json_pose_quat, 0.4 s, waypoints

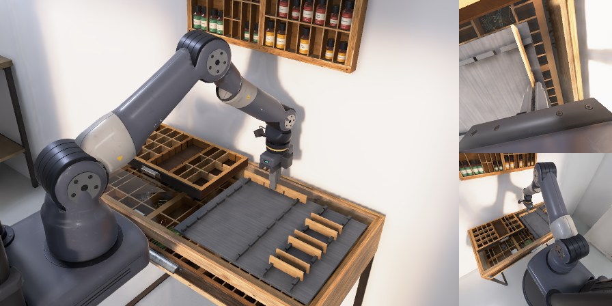R 623 -140 29, 0 -1 -100, 100 -1 0, 4. Base. Camera -343 -670 780, 70 50 -51, 60 -80 3
{"arm": {"position": [0.623, -0.140, 0.029], "rotation": [0.004, 0.710, 0.705, 0.000], "gripper": 0.004}, "base": [0.000, 0.000, 0.000]}

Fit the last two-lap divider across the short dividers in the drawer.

{"arm": {"position": [0.624, -0.140, 0.038], "rotation": [0.002, 0.709, 0.705, -0.001], "gripper": 0.000}}
